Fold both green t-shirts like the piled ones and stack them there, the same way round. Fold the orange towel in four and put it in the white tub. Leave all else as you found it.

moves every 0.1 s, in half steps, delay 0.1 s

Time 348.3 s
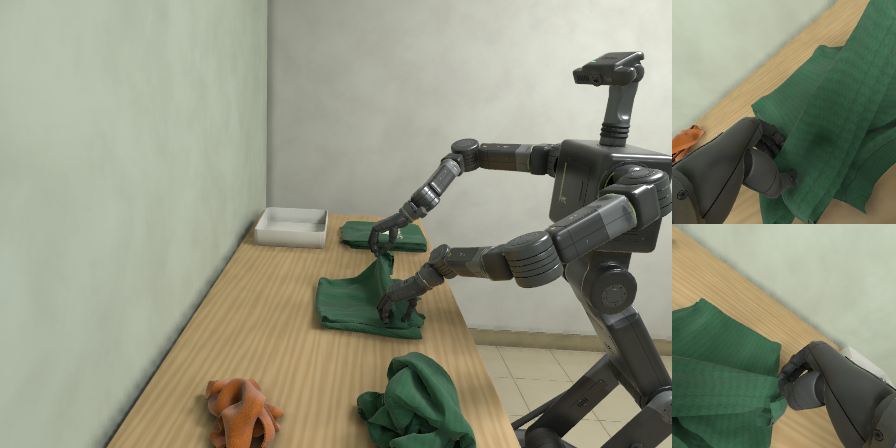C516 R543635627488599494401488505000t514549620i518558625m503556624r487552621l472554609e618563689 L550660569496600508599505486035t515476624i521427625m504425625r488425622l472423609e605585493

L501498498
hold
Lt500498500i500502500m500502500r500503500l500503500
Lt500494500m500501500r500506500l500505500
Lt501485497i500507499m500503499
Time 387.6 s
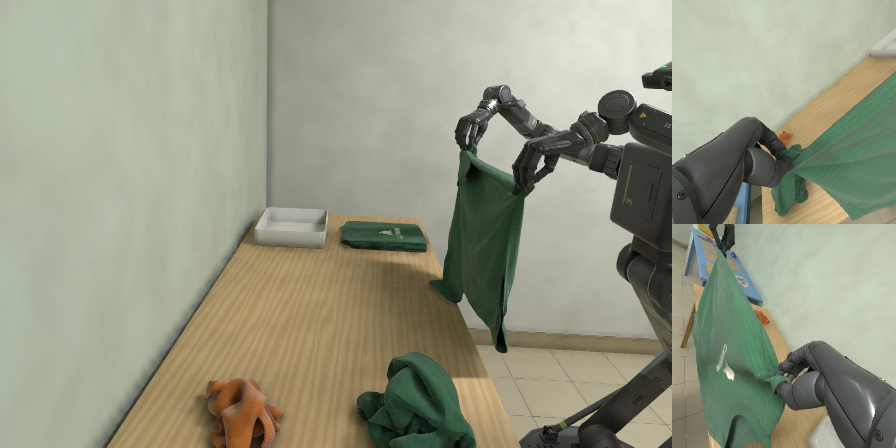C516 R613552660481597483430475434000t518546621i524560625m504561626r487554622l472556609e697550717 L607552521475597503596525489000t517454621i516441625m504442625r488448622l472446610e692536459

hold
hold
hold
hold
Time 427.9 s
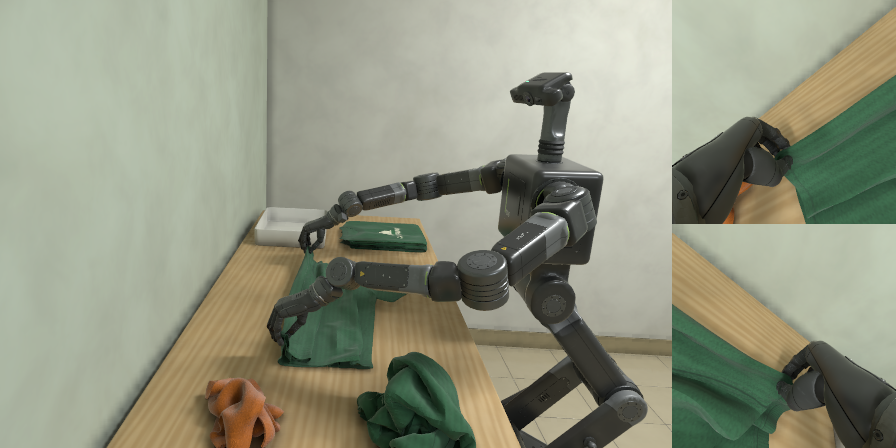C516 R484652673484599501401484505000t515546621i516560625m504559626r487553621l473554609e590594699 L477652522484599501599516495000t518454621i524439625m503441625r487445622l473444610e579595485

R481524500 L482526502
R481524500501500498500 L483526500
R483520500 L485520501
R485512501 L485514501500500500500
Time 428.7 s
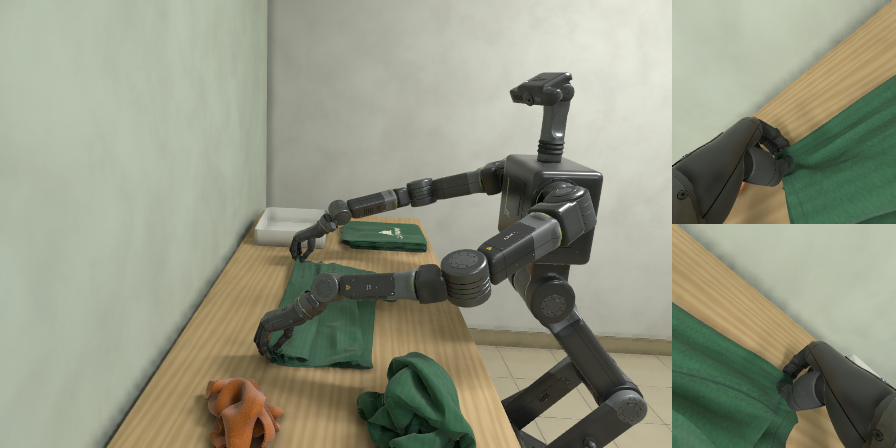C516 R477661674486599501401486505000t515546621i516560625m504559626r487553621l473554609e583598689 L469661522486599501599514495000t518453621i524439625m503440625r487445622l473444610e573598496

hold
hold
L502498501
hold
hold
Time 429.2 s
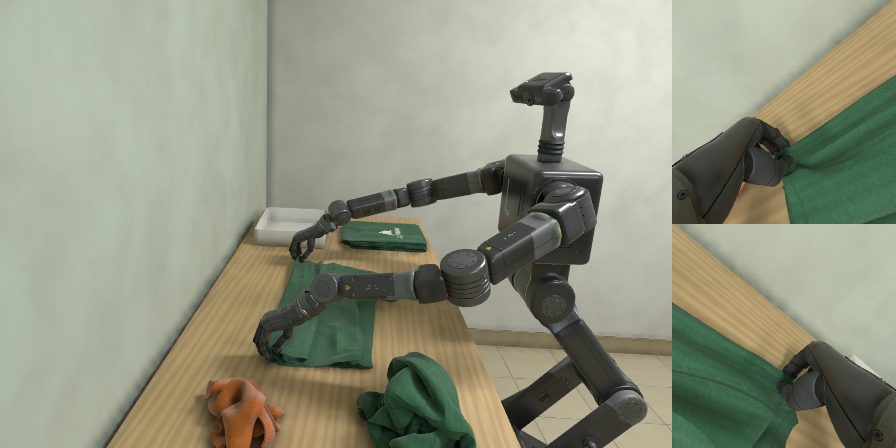C516 R477661674486599501401486505000t515546621i516560625m504559626r487553621l473554609e583598689 L469661522486599501599514495000t518453621i524439625m503440625r487445622l473444610e573598496

R503498499
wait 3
R500498500t504521490i503481493m500491496r500501500l499502500 L500498500t501481490i497517494m501508497r500499500l500499500
Rt501503498i503491497m500498498r500506501l500506500 L498496499t498498499i497508498m501502499r500495500l499495500
R498496499t500491502i503497499m500501499r500507500 L497496501t497511503i498501500m500499500r500494500l500494500
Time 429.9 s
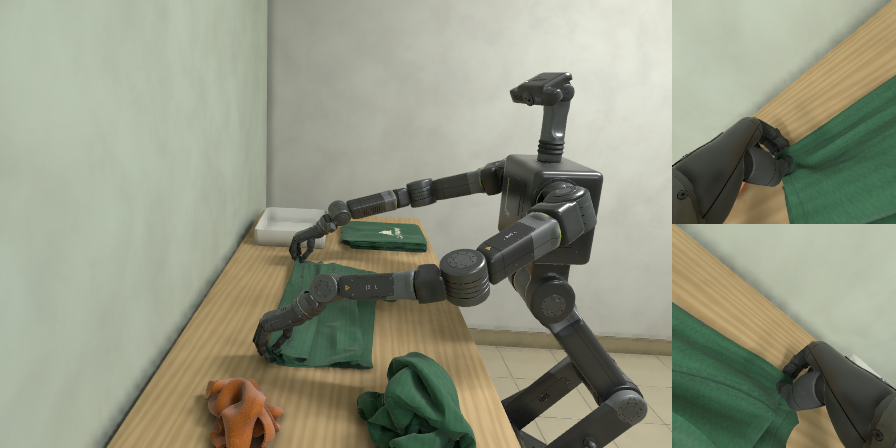C516 R477661674486599501401486505000t515545622i517560625m504559626r487553621l472555609e583598689 L469661522486599501599514495000t518454621i523439626m504440625r487445622l473443610e573598497

R498496499t500482503i503506500m500507500r500512500l500510500 L497496501t497519503i498495499m500494500r500492499l500494500
R498496499t499486503i503503500m500503500r500504500l500504500 Lt498515503i499498500m500498501r500497500
R498496499t500486502i502508501m500506501r500507500l500508500 L500496500t499513501i500493500m500494500r500493500l500493500
R500494500t500497500i501502500m500501500r500502500l500503500 L500494500t500503500i500498500m500498500r500497500l500496500
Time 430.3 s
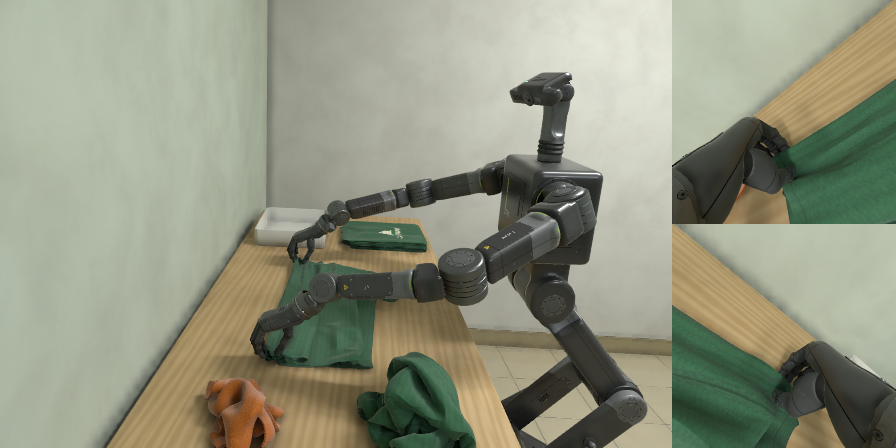C516 R476661674486599501401486505017t515530624i521563625m504563625r487563622l472564609e582598688 L468661522486599501599514495018t515470624i521437625m504437625r487438622l473437610e572598498

R502482501t500494500i500507500m500507500r500507500l500508500 L500482500t500506500i500493500m500493500r500492500l500492500
R503470503t500501500i500501500m500501500r500502500l500502500 L503470499t500501500i500498500m500498500r500498500l500497500e496484492
R503462503t500495500i500506500m500506500r500506500l500507500 L504464499t500506500i500493500m500493500r500493500l500493500e498478489
R506464500t500499500i500502500m500502500r500502500l500502500 L504464499t500501500i500499500m500498500r500498500l500498500
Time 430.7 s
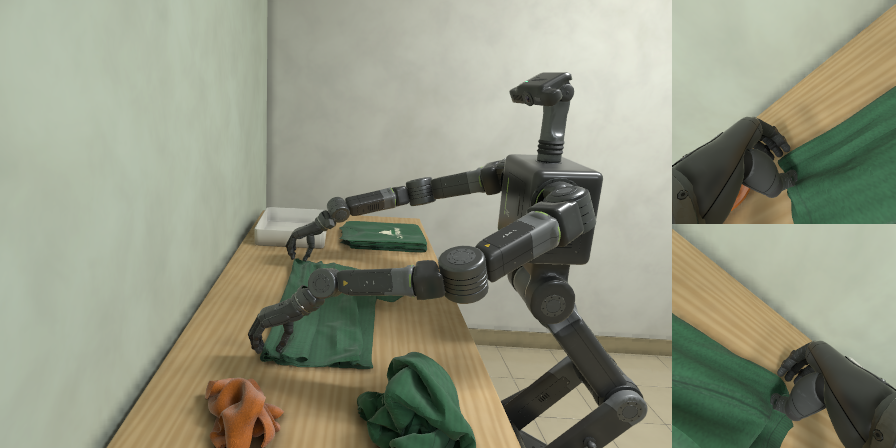C516 R475657674486599501401486505026t515526625i521567625m504567626r487568622l472570609e582597689 L468657522486599501599514495028t515475624i521432625m504432625r487432622l473429610e572597497

R504464499t500493500i500507500m500507500r500507500l500507500 L503464497t500507500i500493500m500493500r500493500l500493500
R504466501t500490500i500510500m500510500r500510500l500509500 L503464497t500509500i500492500m500492500r500491500l500491500
R502476501 L504476499i500492500m500492500
hold
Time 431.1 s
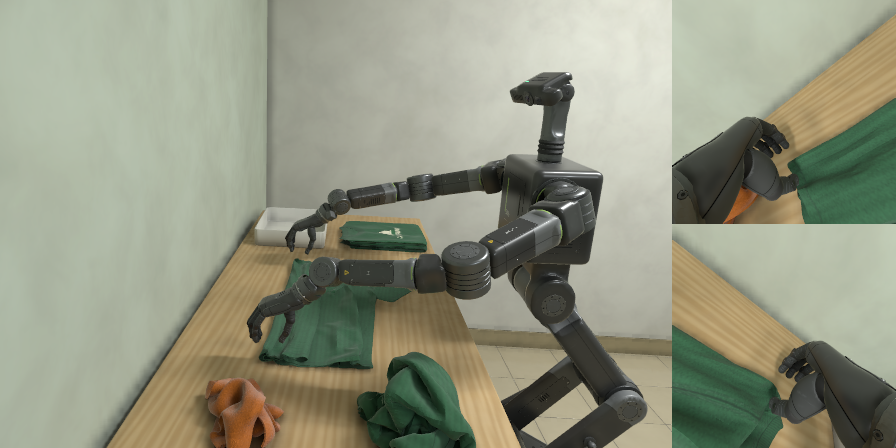C516 R476650674486599501401486505043t515518625i521576625m504576626r487577622l472579610e583594691 L468650522486599501599514495044t515482624i521424625m504424625r487423622l472421610e573593494

L502498501
R503498499
hold
hold
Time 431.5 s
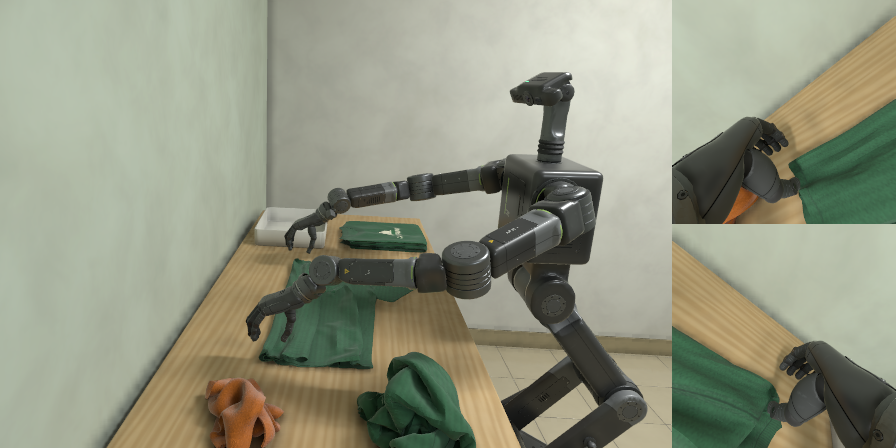C516 R476650674486599501401486505050t515515625i521580625m504579626r487580622l472581610e583593691 L468650522486599501599514495050t515485624i521421625m504421625r487420622l473418610e573593494

hold
L504496501
hold
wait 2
R530486492501500498500 L522488499499500497500
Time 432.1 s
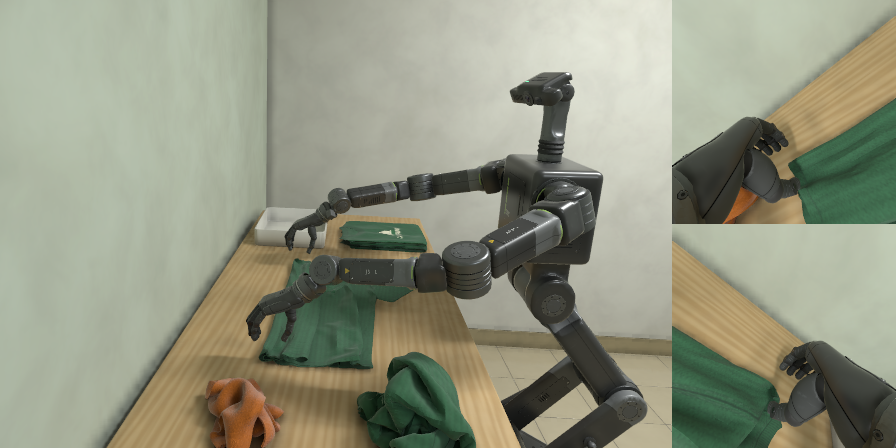C516 R476650674486599501401486505050t515515625i521580625m504579626r487580622l472581610e583593692 L468650522486599501599514495050t515485624i521421625m504421625r487420622l473418610e573593494

R561474483 L539478499
R576466482499500497500e543484558 L547470498501500498500
R577466480499500497500e540482550 L549470500501500498500
R573468479499500496500e538482543 L545474499499500496500
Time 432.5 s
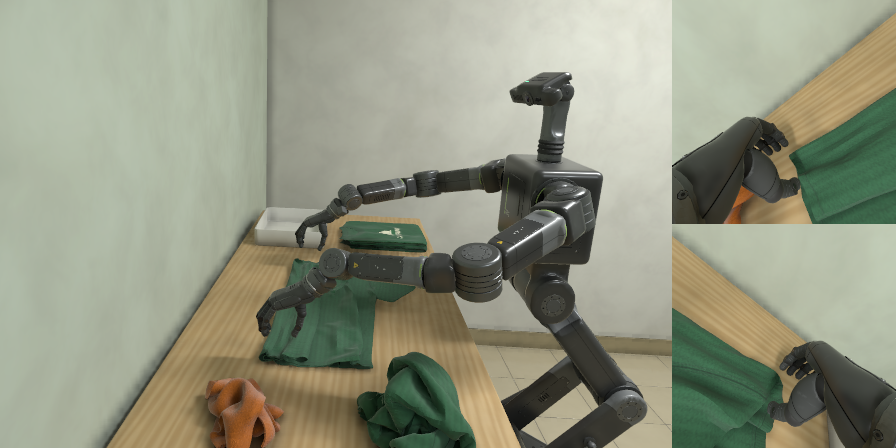C516 R487645671487599501401487505050t515515625i521580625m504580626r487580622l472581610e589592700 L476646522487599501599513495050t515486624i521421625m504421625r487420622l473418610e576591487

R571470478 L543476498
R571468480499500496500 L543474498501500496500
R572468481499500496500 L545472499501500496500
R573468479499500496500 L547472499
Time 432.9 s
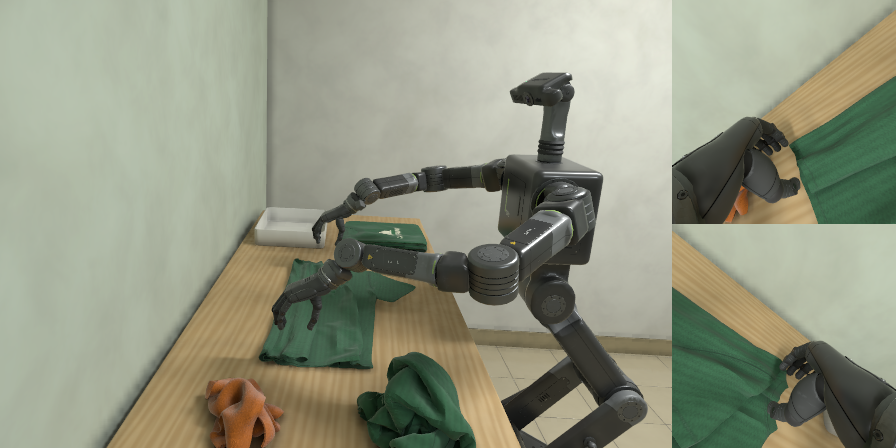C516 R502639667489599501401489505050t515515625i521580625m504580626r487580622l472581610e597589708 L485641521489599501599511495050t515486624i521421625m504421625r487420622l473418610e582589480

R574472477499500496500 L547476499499500497500
R571488472499500496500 L555492500499500496500e526488473
R569506465499500496500 L565508502500500494500e531492471
R569516461499500496500 L572516500e537496468
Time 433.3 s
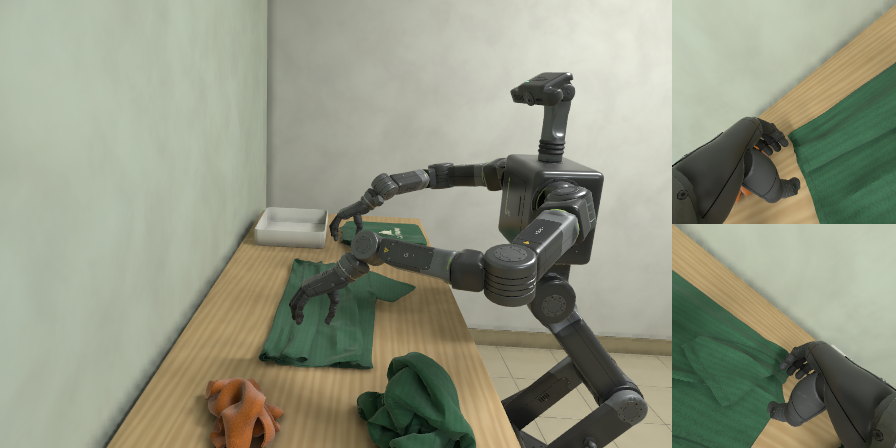C516 R516635662491600501401491505050t515515625i521580625m504580626r487580622l472581610e604587714 L494638521491600500599509495050t515486624i521421625m504421625r487420622l473418610e587587474

R569518461500498494500 L572516500499500496500
R571516461 L572516500500500494500
R570514463499500496500e509504503 L571516502
R571516461499500496500e506504502 L572516500499500496500
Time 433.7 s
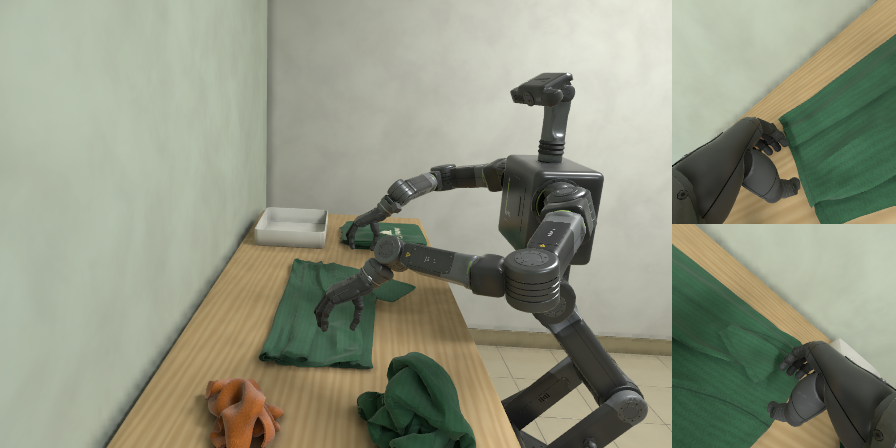C516 R532639653494600501400494505050t515515625i521580625m504580626r487580622l472581610e607589715 L510642521495600500600505495050t515486624i521421625m504421625r487420622l473418610e595586468

R566514464499500496500 L568514500499500496500
R542510477499500496500 L544510501
hold
R500500500
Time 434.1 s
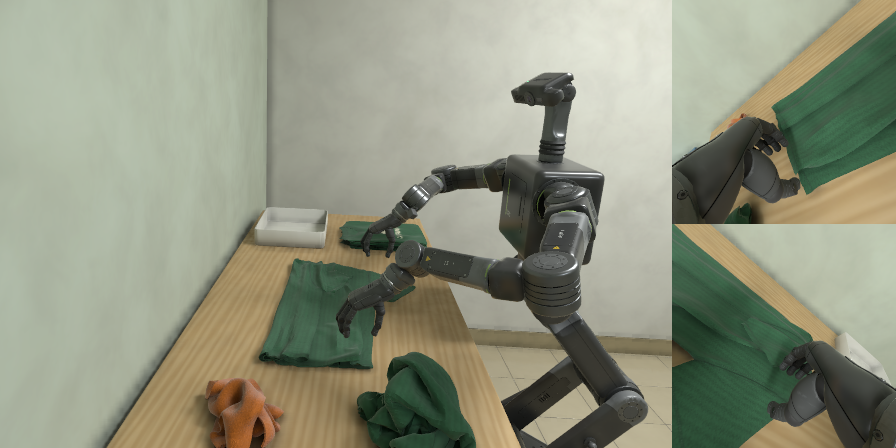C516 R543642647497600500400497505050t515515625i521580625m504580626r487580622l472581610e608590715 L522644521497600500600503495050t515486624i521421625m504421625r487420622l473418610e602586463

hold
hold
hold
B499500500
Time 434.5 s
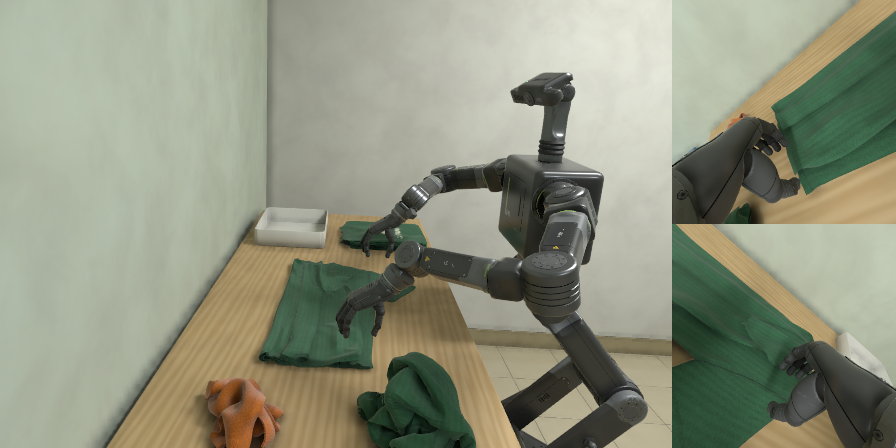C516 R543642647497600500400497505050t515515625i521580625m504580626r487580622l472581610e608590715 L522645521497600500600503495050t515486624i521421625m504421625r487420622l473418610e602586463

B491503500
B477509500
B463515501
B456518501
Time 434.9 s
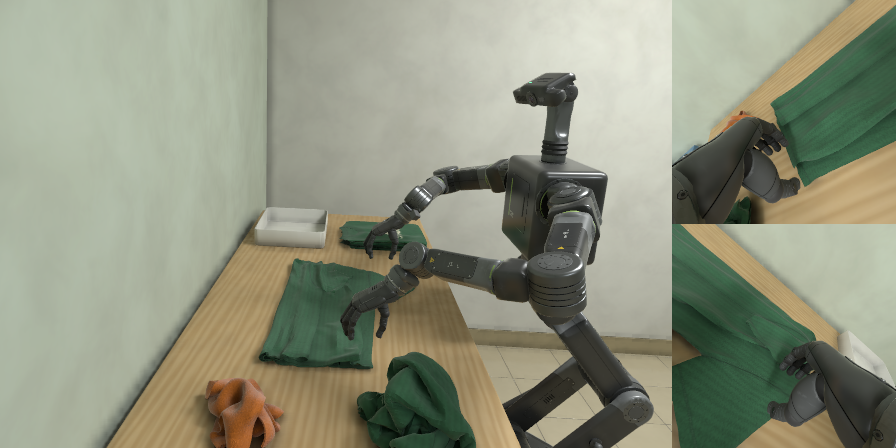C516 R547643645498600500400498505050t515515625i521580625m504580626r487580622l472581610e613590713 L526645519498600499600502495050t515486624i521421625m504421625r487420622l473418610e606586461

L511494493502500501500 B456517501
B464514500
B478508500
L487504508
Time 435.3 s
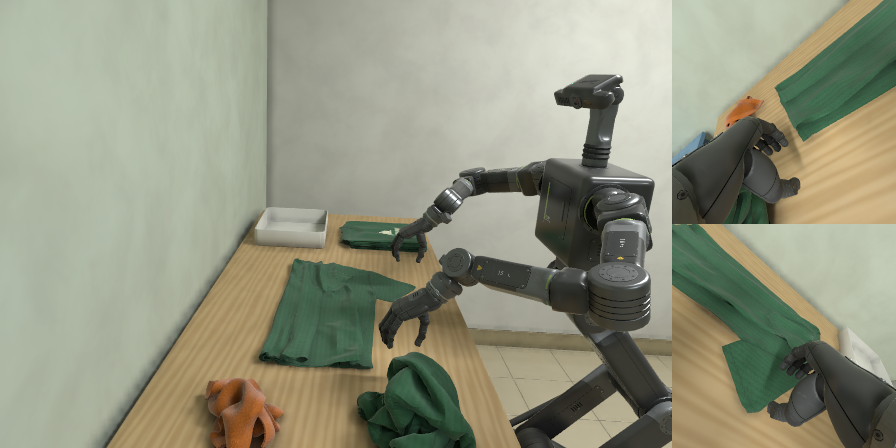C516 R568641635497600501400497505050t515515625i521580625m504580626r487580622l472581610e630590705 L547644509497600501600503495050t515486624i521421625m504421625r487420622l473418610e625586453

hold
hold
hold
hold
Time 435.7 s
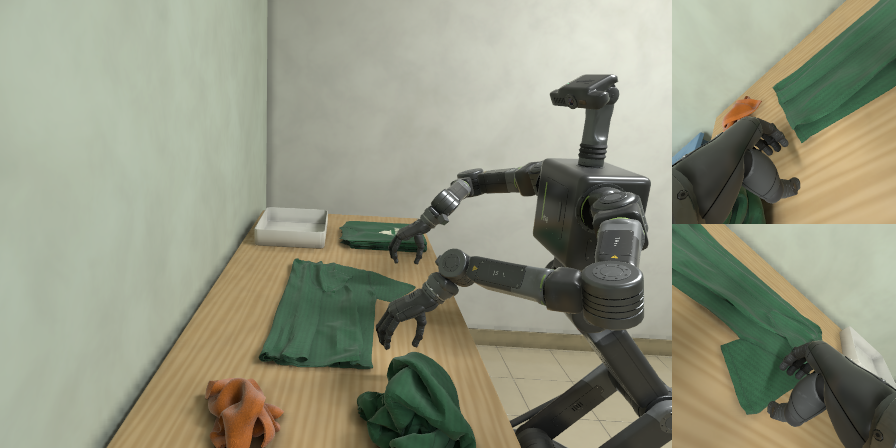C516 R565643637498600500400498505050t515515625i521580625m504580626r487580622l472581610e632590704 L544645511498600500600502495050t515486624i521421625m504421625r487420622l473418610e626586453

hold
hold
hold
hold
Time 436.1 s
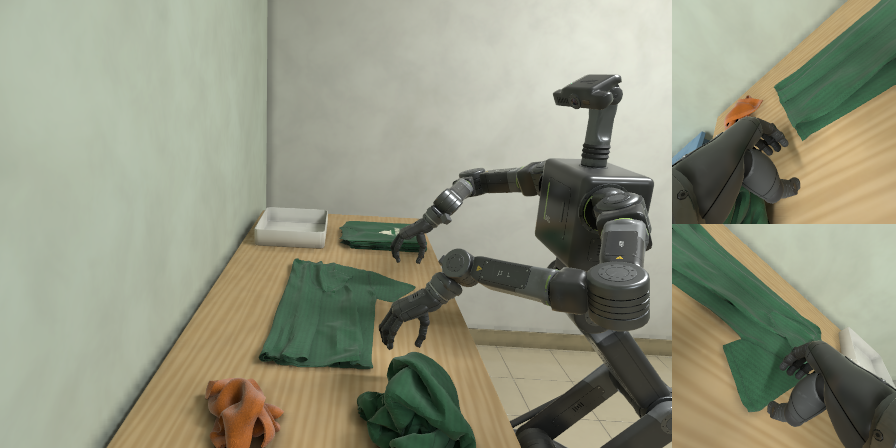C516 R567642636497600500400497505050t515515625i521580625m504580626r487580622l472581610e632590704 L546644510497600500600503495050t515486624i521421625m504421625r487420622l473418610e626586452

hold
R498514499 L486518516t500499500i500501500m500501500r500501500l500501499
R497530497 L472540532t500498500i500502500m500502500r500502500
R492540497 L465552541t501494500m500501500l500502500
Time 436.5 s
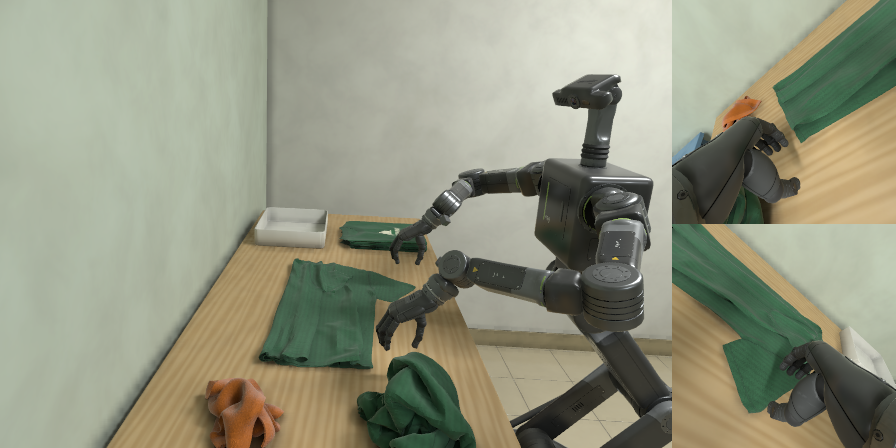C516 R566643636497600500400497505050t515515625i521580625m504580626r487580622l472581610e632590704 L544646511497600500600503496050t515485624i521421625m504421625r487420622l473418610e625587453

R492540499 L463548540t500498500i500502500m500502500r500502500l500502500
R492538497 L465548539t500497500i500502500
R495536496 L468546537t500501500i500501500
R497528497 L471530524m500501500
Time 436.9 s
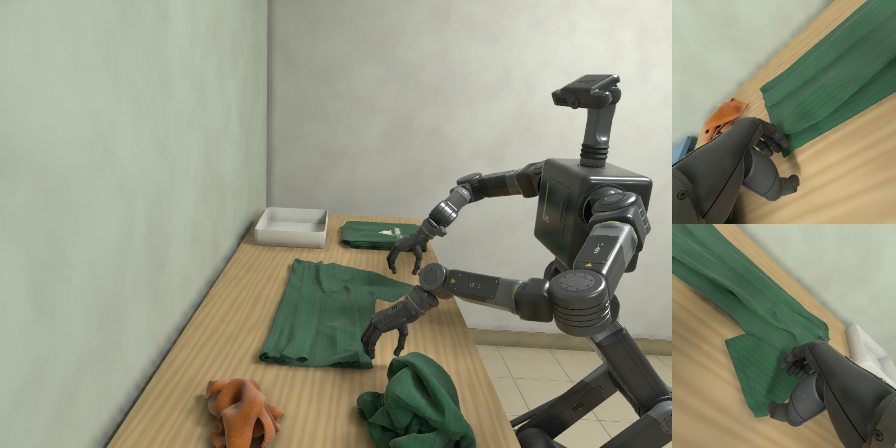C516 R564653635498600500400498505050t515515625i521580625m504580626r487580622l472581610e631595703 L536658521498600500600502495043t515482624i521424625m504423625r487422622l473421609e616594461

R500520500 L473512510
R502516501 L474504502
R503514499 L474502502
R503514499 L472500501
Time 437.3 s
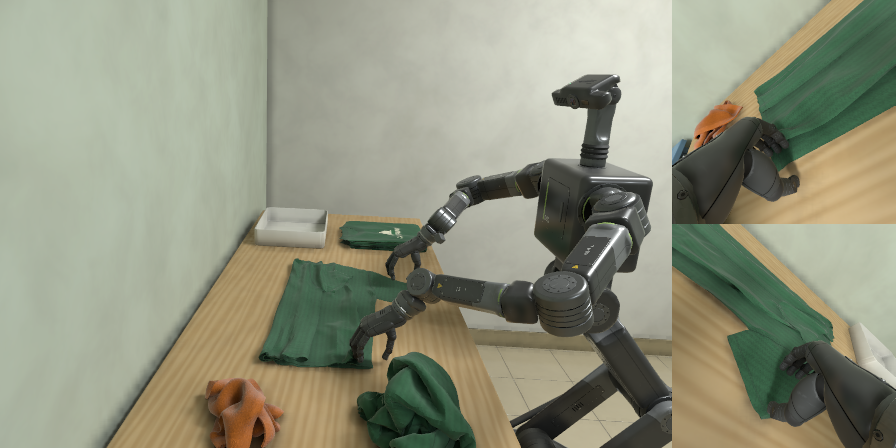C516 R564657635498600500400498505050t515515625i521580625m504580626r487580622l472581610e631597701 L530662523498600500600502495044t515483624i521424625m504424625r487423622l473421609e611597467

R502514501 L470498502
R502514501 L470498500e481494517
R502512501 L474498502
R502512501 L483502500
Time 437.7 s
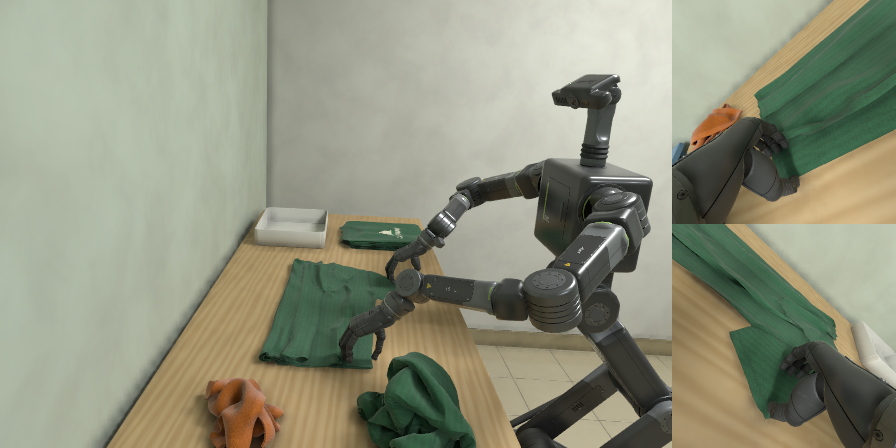C516 R564661635498600500400498505050t515515625i521580625m504580626r487580622l472581610e631599701 L523662523498600500600502495044t515483624i521424625m504424625r487423622l473421609e608597471

R502512501 L494506500
R503510499 L500508500
R503508499 L500508500
hold
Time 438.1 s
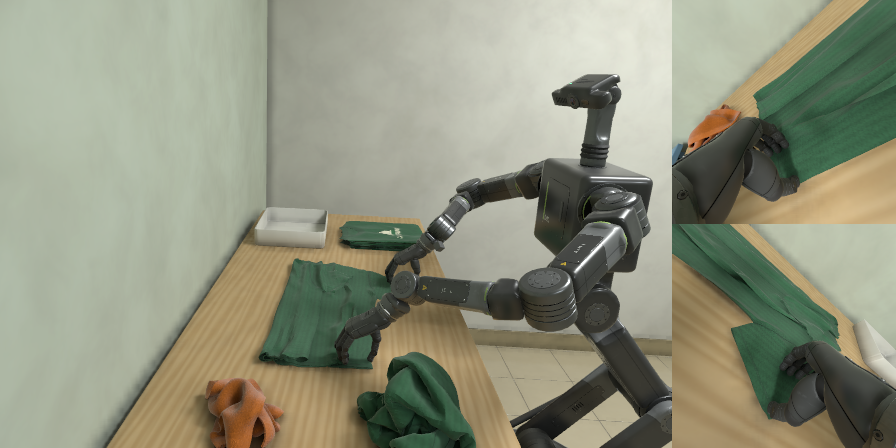C516 R564664635497600500400497505050t515515624i521580625m504580626r487580622l472581610e631600700 L521664523497600500600503495044t515483624i521424625m504424625r487423622l473421609e606598472

R502504501
hold
Rt501503500i500499500m500499500r500495500l500496500 Lt500497500i500501500m500501500r500505500l500504500
Rt501508500i500497500m500498500r500494500l500495500 Lt501490499i500505500m500502500r500507500l500506500
Rt501512498i500495499m500497499 Lt501483497i500508499m500504499
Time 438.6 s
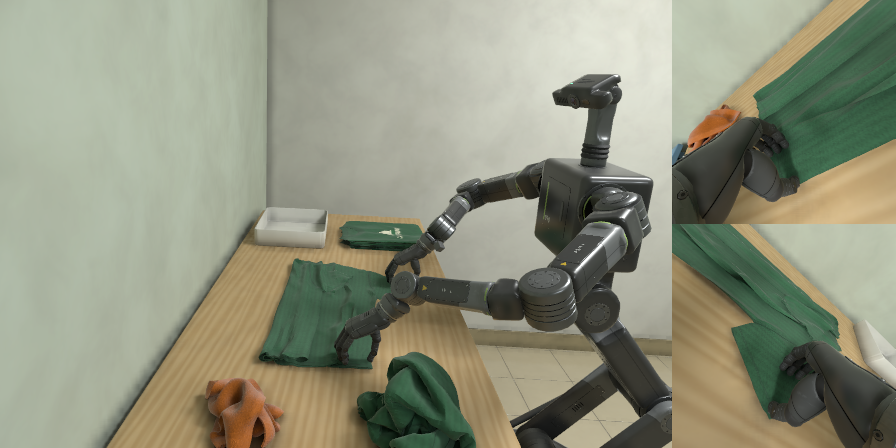C516 R564664635498600500400498505049t515515624i521579625m504579626r487578622l472579610e631600700 L521664523497600500600503495043t515483624i521425625m504424625r487425622l473423609e606598473

Rt501513498i500494499m500497499 Lt501483497i500509499m500505499r500504500l500504500
Rt501518497i499491499m500494499r500497500l500497500 Lt501485497i500509498m500506499r500504500l500504500
Rl500497500 Lt500495499i500506499r500505500l500505500
Rt501507499m500495500r500496500l500496500 Lt500501501i500503500m500503500r500505500l500505500
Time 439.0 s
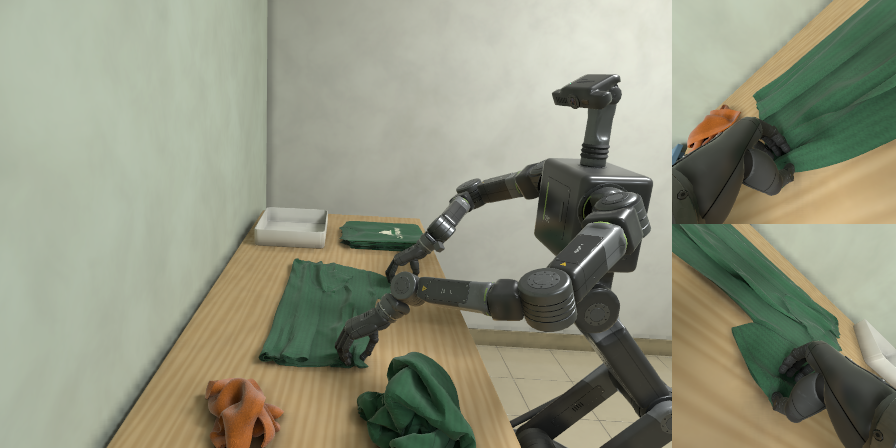C516 R564664635498600500400498505027t515531622i521571624m504575625r487573622l472575609e631600700 L521664523497600500600503495016t516464621i521434624m504430624r487431622l472429609e606598473

Rt500500501i500498500m500496500r500495500l500495500 Lt499505502i500500501m500502501r500504500l500505500
Rt500496501r500495500l500495500 Lt500506502r500503500
Li500499501r500501500l500501500
Rt500492502i500502501m500500501r500501500l500501500 Lt500506501i500497500m500499500r500498500l500497500
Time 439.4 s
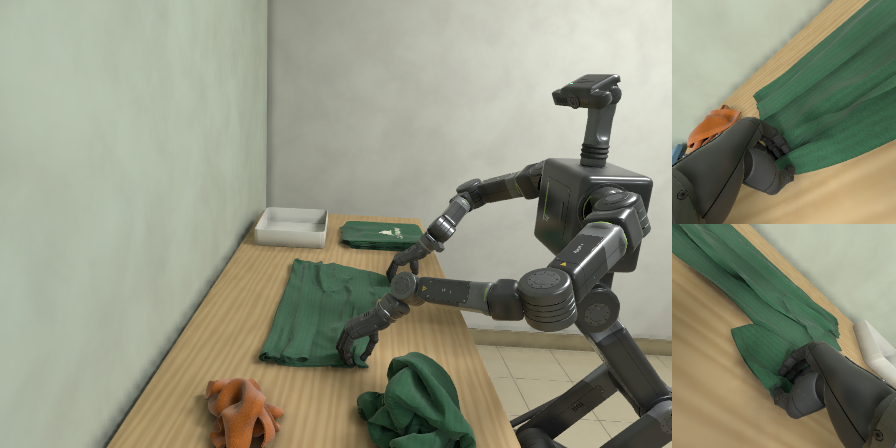C516 R564664635497600500400497505020t516534622i520568624m504571624r487568622l472570610e631600700 L521664523497600500600503495018t515467623i521435625m504432625r487436622l472434609e606598473

Rt499489502i500503501m500502501r500505500l500505500 Lt499508501i500495500m500498500r500494500l500494500
Rt499488502i500504501r500506500l500506500 Lt499508501m500497500r500493500l500493500
Rt499489501i501503500m500502500 Lt500508501i500495501m500497501
Rt500490501m500502500 Lt500507501l500498500
